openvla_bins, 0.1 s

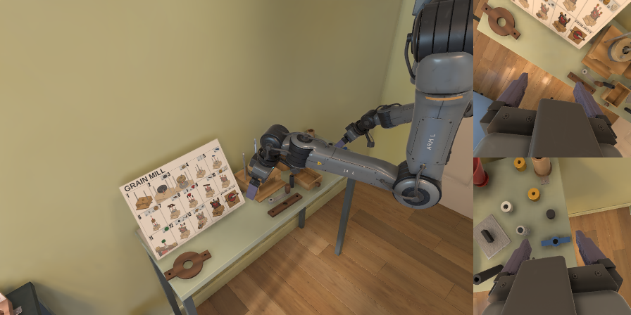R 529 -73 1456, -27 45 85, 77 -43 47, 92. L 70 92 977, -19 69 70, 48 -56 68, 94. Base. Camera 908, -9 -80 -59

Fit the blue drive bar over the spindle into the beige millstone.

129 128 128 128 128 128 249 128 128 128 128 128 128 254 128 128 128
